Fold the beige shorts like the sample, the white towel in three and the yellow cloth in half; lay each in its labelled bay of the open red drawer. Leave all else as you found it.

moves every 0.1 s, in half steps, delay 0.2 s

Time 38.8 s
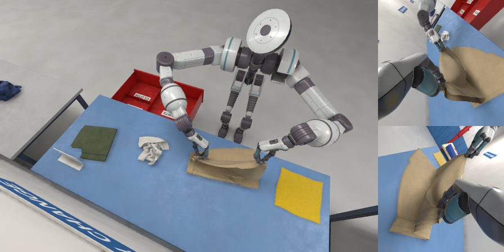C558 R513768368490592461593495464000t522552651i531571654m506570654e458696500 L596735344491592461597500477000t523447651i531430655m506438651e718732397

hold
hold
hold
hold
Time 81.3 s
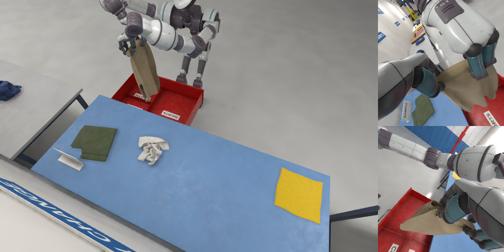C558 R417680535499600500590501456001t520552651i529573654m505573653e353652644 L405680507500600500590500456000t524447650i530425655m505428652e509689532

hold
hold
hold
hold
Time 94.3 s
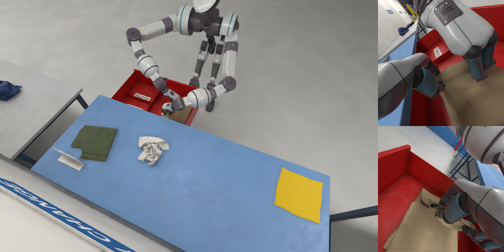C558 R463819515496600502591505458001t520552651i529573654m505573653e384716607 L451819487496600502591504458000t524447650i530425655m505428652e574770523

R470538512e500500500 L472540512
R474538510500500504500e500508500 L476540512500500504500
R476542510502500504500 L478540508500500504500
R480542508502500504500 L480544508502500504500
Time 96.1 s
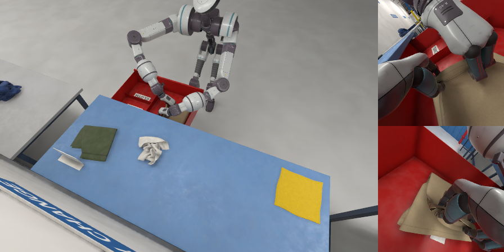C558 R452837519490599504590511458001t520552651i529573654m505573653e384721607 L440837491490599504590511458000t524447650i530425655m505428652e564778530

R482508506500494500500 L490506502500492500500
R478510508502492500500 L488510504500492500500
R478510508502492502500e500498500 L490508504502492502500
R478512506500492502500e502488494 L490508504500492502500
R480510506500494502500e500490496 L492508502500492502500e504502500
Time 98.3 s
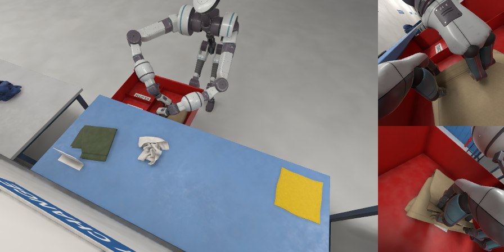C558 R443840522489599504593512466020t522537653i530578654m506578655e383721610 L434839493489599504593512466021t521463653i530421654m506421654e561779531

R494498502502500502500t500495500i500505500m500505500 L494498502t500504500i500495500m500496500
R494498502t500499500i500501500m500501500 L494500504t500501500i500499500m500499500
Rt500497500i500504500m500504500 L494500502t500504500i500496500m500496500
R494500502t500499500i500501500m500501500 L496500502t500501500i500499500m500499500
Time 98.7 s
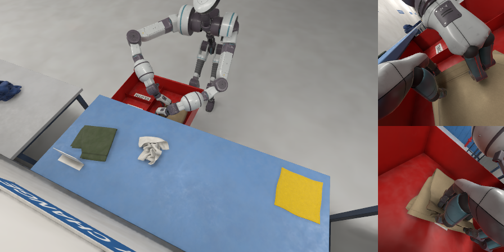C558 R442839523488599505593513467026t522535654i530581655m506581654e383721610 L433839494489599504593512466027t521466653i530418654m506418654e560779532

R494500502t500496500i500504500m500505500 L496498502t500505500i500496500m500496500
R494500502t500499500i500501500m500501500 L496500502t500501500i500499500m500499500
R496498502t500496500i500504500m500504500 L494500502t500505500i500496500m500496500
R494498502t500499500i500501500m500501500 L494500502t500501500i500499500m500499500
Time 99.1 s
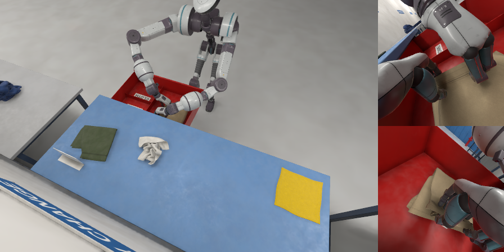C558 R441839523488599505593513467031t521532654i530584655m506584654e382721611 L432839494489599504593512466033t521469653i530415654m506415655e560779532

R494500502t500496500i500504500m500504500 L496498502t500504500i500496500m500496500
R494500502t500499500i500501500m500501500 L496498502t500501500i500499500m500499500
R494500502t500496500i500504500m500504500e500494500 L494500502t500504500i500496500m500496500
R494498502t500499500i500501500m500501500e500488498 L494500502t500501500i500499500m500499500
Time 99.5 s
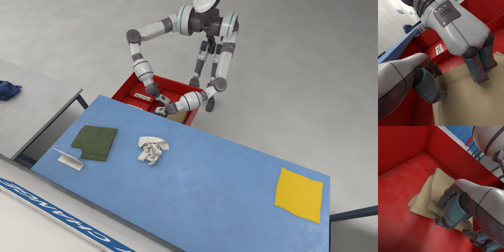C558 R440839523488599505593513467037t521530653i530587655m506587654e382721612 L431839495489599504593512466039t521472653i530412654m506412655e559779532

R496498502t500496500i500504500m500504500e500490498 L494500502t500504500i500496500m500496500
R496500502t500493500i500506500m500506500 L496500502t500507500i500494500m500494500
Rt500490500i500509500m500509500 Lt500510500i500491500m500490500
Rt500489500i500510500m500510500 Lt501512500i500489500m500489500
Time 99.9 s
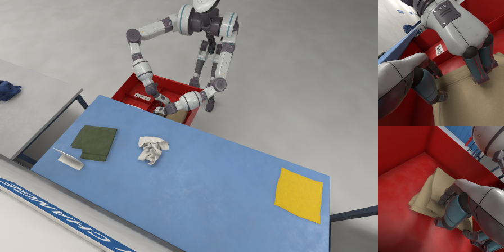C558 R439839524488599505593513467043t521527653i530590655m506590654e382719612 L430839495489599504593512466045t521474653i530409654m506409655e558779532

Rt500490500i500510500m500510500 Li500491500m500491500
Lt500506500
hold
Lt500501500
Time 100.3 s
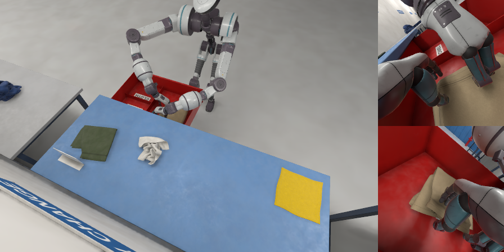C558 R438839524488599505593513467067t521514654i530602655m506602654e382719612 L430839495489599504593512466069t522487653i530397654m506397655e558779532

hold
hold
R482494508498500498500 L482494506500498498500
R466484514496500494500t501501500i500498500m500498500e484492532 L468484512498498494500t500498500i500502500m500502500
R466458516496502490500e482464536 L472456514498498492500t500496500i500503500m500501500
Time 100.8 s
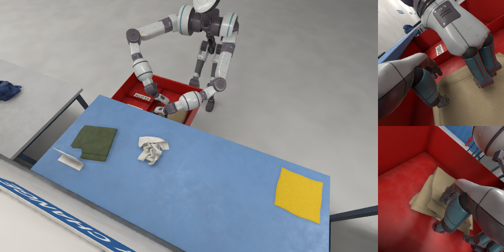C558 R437839524488599504593512467071t521513653i530604655m506604654e381719613 L429839495489599504594512467072t521488653i530396654m506396655e557779532

R478430514496506490500t500503500e482450538 L490430508496498492500t500499500i500502500m500501500
R492410508496508492500t500502500 L508412502496498492500t500498500i500502500m500501500
R500408508498508492500t500506500i500497500m500499500 L518408500498496492500t500492500i500505500m500504500
R500408506498510492500t500501500i500499500 L520408496498494492500t500498500i500503500m500503500e522456466
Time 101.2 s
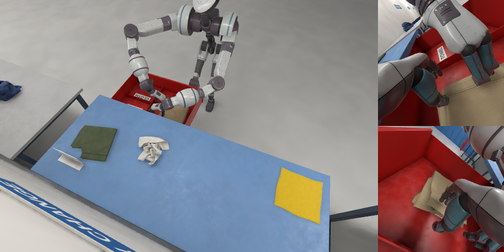C558 R432829527494600502593506464068t521514653i530602655m506603654e378713619 L425828497494600502595506468068t522486653i530398654m506397655e554774530

R498412504498510492500t500503500i500496500m500496500 L522412494498494492500t500496500i500503500
R494416500498512494500t500505500i500496500m500497500 L532416486500490494500t500490499i500508499m500505499
R494420498500514498500t500500499i500499500m500499500 L542418480502486498500t500499500i500502500m500503500
R494422498502514500500t500501500i500498500m500497500 L550422476502484500500t500498500i500502500
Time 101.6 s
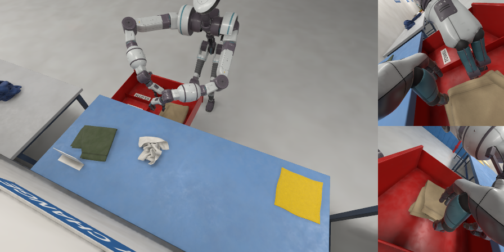C558 R432809528500600499590500457062t522517653i530600655m506600655e375705629 L430809496500600499596500472060t522482653i530402654m506400655e559766524

R494422496502514500500t500503500i500497500 L550422476500484500500t500503500i500498500m500502500
R494422496500514500500t500501500i500499500m500499500 L548424476500484500500i500499500e548468478
R492422496500514500500t500502500i500497500m500497500 L546422476500484500500i500501500e546464478
R492422498500514500500t500503500i500497500 L546422476502484500500t500498500i500501500
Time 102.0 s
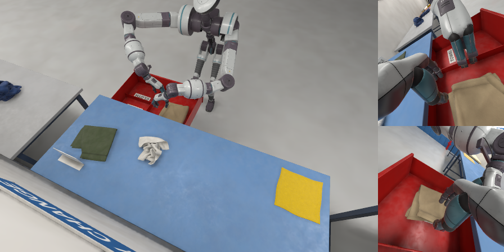C558 R431791527500600500585500447055t522521653i530596655m506597655e373695637 L442791491499600500599500485054t522479653i530405654m506404654e572759518

R492422496500516500500t500501500i500498500m500499500 L548426474502482498500t500494500i500503500m500501500
R490426490500518500500i500499500m500499500 L550436462500480498500t500499500i500501500m500502500
R488432484502520500500t500505499i500496499m500498499 L552446446500476500500t500496500i500503500
R486436480502520500500t500501500i500498500m500499500 L554458438502476500500t500501500i500500501m500501500
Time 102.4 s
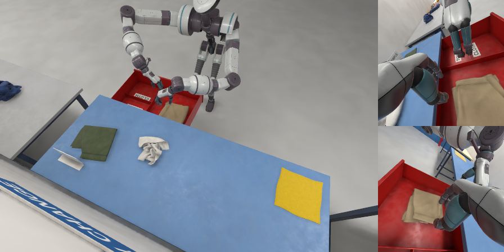C558 R429775526500600499578500437052t522522653i530594655m506595655e374687642 L452775485500600500600500498049t522475653i530407654m506405654e581752514

R486436478500520500500t500502500i500498500m500499500 L556458434500474500500t500499500
R486436480500522500500t500507500i500495500m500497500 L556458436500474498500t500494499i500504500m500502500e540468490
R486436482500522500500t500502500i500499500m500497500 L554456438500474500500t500499500i500503499m500503500e538464490
R486434480500522500500t500501500i500498500m500499500 L554456438500474500500t500498500i500504499m500501500e534470494
